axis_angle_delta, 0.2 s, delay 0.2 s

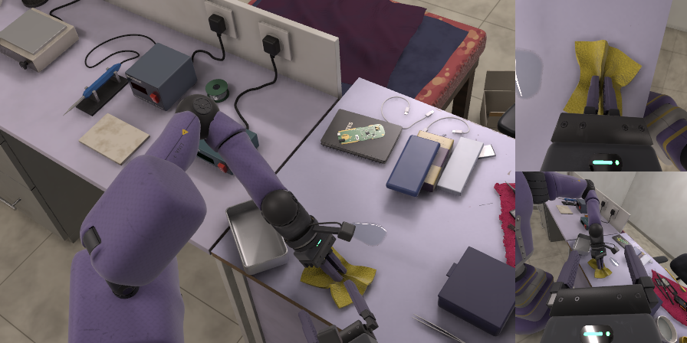R 345 -65 281, -17 98 -7, 89 19 42, 68. L 389 130 18, 46 -40 -79, -65 -76 0, 7. Camera 299 -499 1142, -2 63 -78, 98 -14 -13

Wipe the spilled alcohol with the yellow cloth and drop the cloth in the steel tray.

right position: 0.0 0.1 0.0; rotation: -0.41 -0.91 -0.10 0.1
left position: 3.2 5.9 -0.2; rotation: -0.42 -0.87 0.26 1.5; gripper: 0.5
